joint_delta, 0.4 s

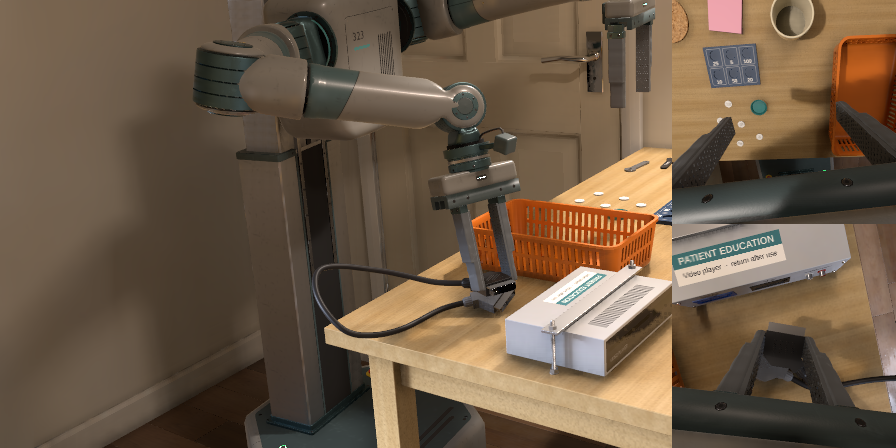R joints 102 66 -113 108 -104 72 -107, 602 -466 67, 23 -12 -97, -48 -88 0, 46. L joints 100 7 -82 70 -84 102 -116, 668 -22 259, 0 0 -100, 0 -100 0, 128. Torso joints 655. Camera 1199 -1677 594, -56 77 -30, 82 56 -10

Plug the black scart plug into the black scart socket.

R502517495485527448270490 L498501499501499499500500 T502
